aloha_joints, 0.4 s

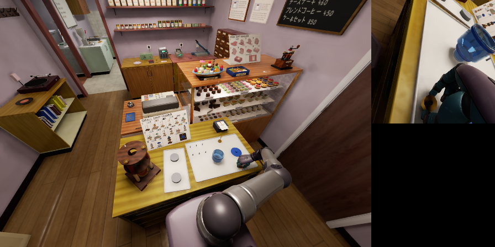R joints 80 104 50 34 -30 78 -130, 339 -448 20, 0 0 -100, 39 92 0, 14, tips 15 26 125, 15 66 126, 6 43 74, -10 41 66, -21 39 59. Torso joints 909. Base. Camera 19 125 978, 68 -22 -70, -30 -95 0
[1.403, 1.814, 0.878, 0.595, -0.516, 1.357, -2.268, 0.15, 0.015, 0.026, 0.125, 0.015, 0.066, 0.126, 0.006, 0.043, 0.074, -0.010, 0.041, 0.066, -0.021, 0.039, 0.059, 0.909, 0.000, 0.000, 0.000]

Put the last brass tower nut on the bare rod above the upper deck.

[1.415, 1.794, 0.876, 0.630, -0.515, 1.350, -2.255, 0.00, 0.016, 0.041, 0.121, 0.017, 0.052, 0.122, 0.007, 0.043, 0.069, -0.010, 0.041, 0.061, -0.021, 0.039, 0.057, 0.909, 0.000, 0.000, 0.000]
